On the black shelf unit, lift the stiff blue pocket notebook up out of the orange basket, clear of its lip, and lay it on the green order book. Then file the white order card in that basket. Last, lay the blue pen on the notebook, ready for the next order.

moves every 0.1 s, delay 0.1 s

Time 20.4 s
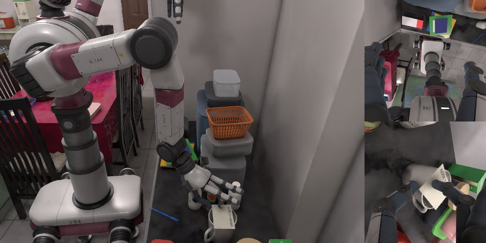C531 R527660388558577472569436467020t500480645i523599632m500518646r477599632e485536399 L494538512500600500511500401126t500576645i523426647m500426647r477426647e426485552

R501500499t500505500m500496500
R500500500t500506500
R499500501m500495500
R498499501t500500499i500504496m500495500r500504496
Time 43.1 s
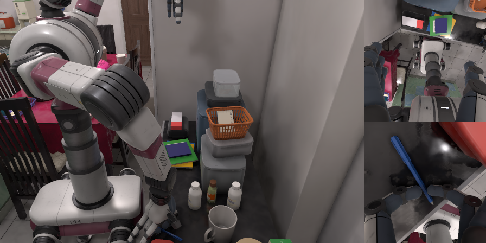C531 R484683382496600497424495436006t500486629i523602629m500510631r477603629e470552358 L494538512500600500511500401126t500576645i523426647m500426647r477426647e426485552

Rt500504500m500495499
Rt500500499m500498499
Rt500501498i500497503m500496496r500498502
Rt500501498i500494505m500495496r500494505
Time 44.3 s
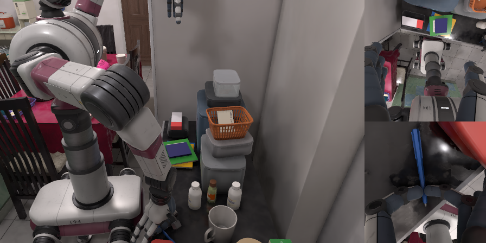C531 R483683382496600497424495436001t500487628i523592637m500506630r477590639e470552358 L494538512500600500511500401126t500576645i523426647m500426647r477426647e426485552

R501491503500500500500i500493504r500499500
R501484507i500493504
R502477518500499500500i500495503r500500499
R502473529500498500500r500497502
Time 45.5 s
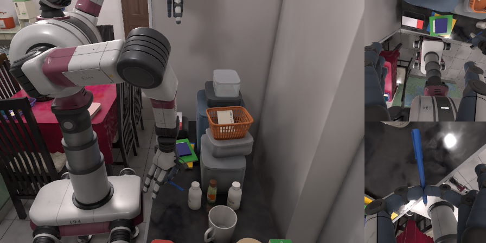C531 R487665423496600495435494424001t500487628i523582643m500506630r477583643e481540381 L494538512500600500511500401126t500576645i523426647m500426647r477426647e426485552

R505497550500493500500
R505498551500493500500
R504499552501494500500
R504501551501494500500
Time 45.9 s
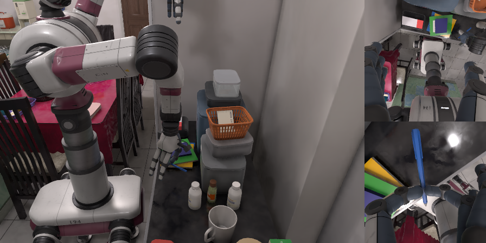C531 R489664445497600495442494419001t500487628i523582643m500506630r477583643e486542398 L494538512500600500511500401126t500576645i523426647m500426647r477426647e426485552

R505503550500493500500
R504505551500493500500
R504508551501494500500
R504512549501494499500
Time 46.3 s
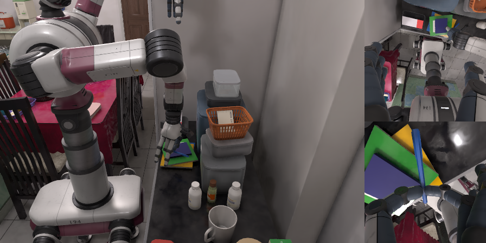C531 R490665466497600494450494413001t500487628i523582643m500506630r477583643e488547414 L494538512500600500511500401126t500576645i523426647m500426647r477426647e426485552

R504518541501495499500
R503521532500497500500
R502518519
R501513509501499499500
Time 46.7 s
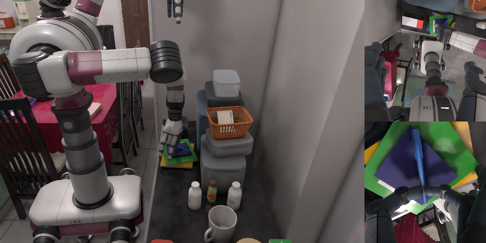C531 R491673482497600494456493411001t500487628i523582643m500506630r477583643e488557428 L494538512500600500511500401126t500576645i523426647m500426647r477426647e426485552

R500509502
R500505500
hold
hold
Rm500497499
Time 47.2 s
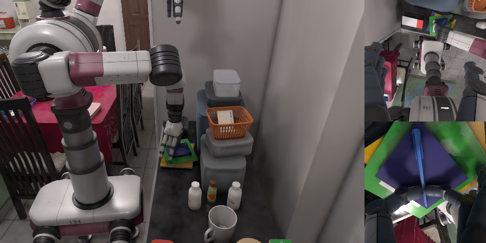C531 R492675484498600495456495410001t500488628i523582643m500507630r477583643e487561431 L494538512500600500511500401126t500576645i523426647m500426647r477426647e426485552

R500501499t500501500m500499500
Rt500499500m500501500
Rt500497500m500502500
R500500499t500496500m500503500
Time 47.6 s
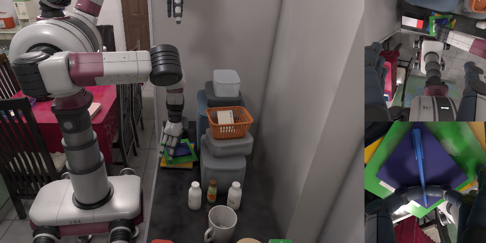C531 R492675484498600495456495410002t500488628i523582643m500508630r477583643e487560431 L494538512500600500511500401126t500576645i523426647m500426647r477426647e426485552

R500497499t500495500m500505500
R500490499t500492502i500510494m500508501r500510494
R499483499t500496501i500515491r500513492
R496472500t500498501i500516490r500516489
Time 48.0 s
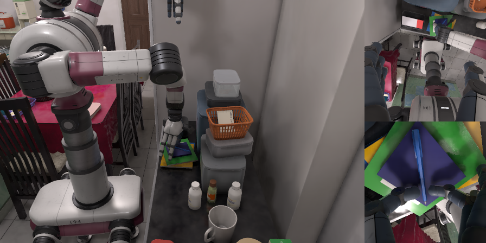C531 R492673483498600495456495410014t500482628i523586641m500513630r477587641e487559430 L494538512500600500511500401126t500576645i523426647m500426647r477426647e426485552

R494464500i500511492m500502500
R493462500i500506495r500508494
R493465500i500503497
R495474500i500504496r500503497
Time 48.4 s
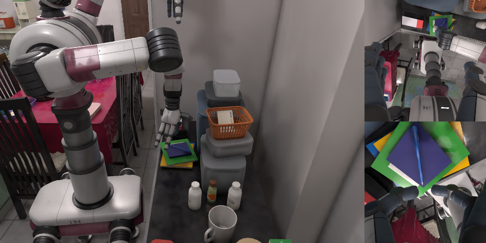C531 R489658483498600495456495410017t500481629i523599633m500516631r477601631e487548427 L494538512500600500511500401126t500576645i523426647m500426647r477426647e426485552

R497484500
R499493500i500503498r500503497
Rr500503498
Ri500504496
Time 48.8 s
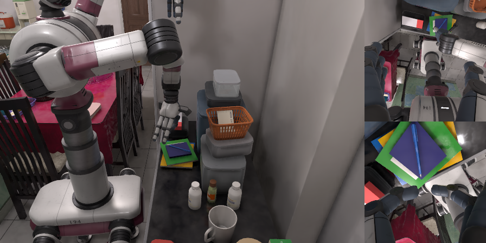C531 R488652483498600495456495410018t500481629i523600632m500516631r477600632e486543425 L494538512500600500511500401126t500576645i523426647m500426647r477426647e426485552

Ri500502498
hold
hold
hold
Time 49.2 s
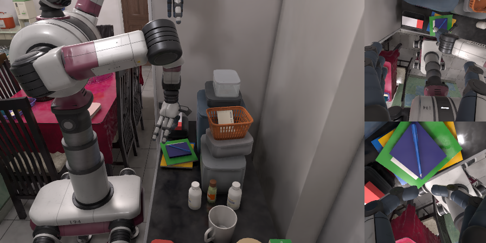C531 R488652483498600495456495410018t500481629i523602629m500516631r477602629e486543425 L494538512500600500511500401126t500576645i523426647m500426647r477426647e426485552

hold
hold
hold
hold
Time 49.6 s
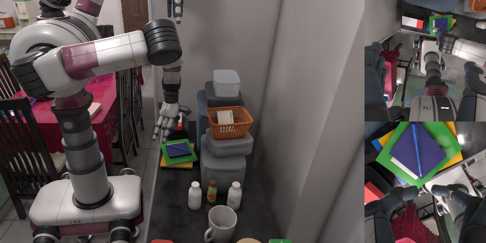C531 R488652483498600495456495410018t500481629i523602629m500516631r477602629e486543426 L494538512500600500511500401126t500576645i523426647m500426647r477426647e426485552

hold
hold
hold
hold
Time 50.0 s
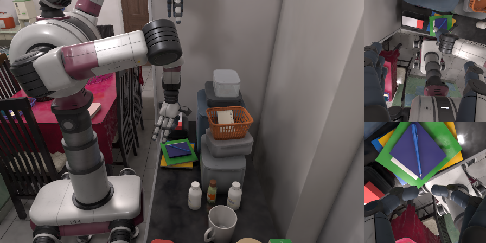C531 R488652483498600495456495410018t500481629i523602629m500516631r477602629e486543426 L494538512500600500511500401126t500576645i523426647m500426647r477426647e426485552

done
